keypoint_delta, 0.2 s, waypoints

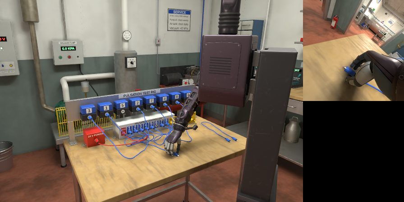R 123 581 1013, 4 99 -12, -73 -6 -68, 28, tips 13 19 104, 18 60 105, 4 60 105, -11 60 102, -23 62 92. Base. Camera 1414, 0 28 96, 100 0 0

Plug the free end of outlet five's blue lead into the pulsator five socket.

R500501500494500494506501505t500504500i500495500m500496500r500494500l500496500 B500500500
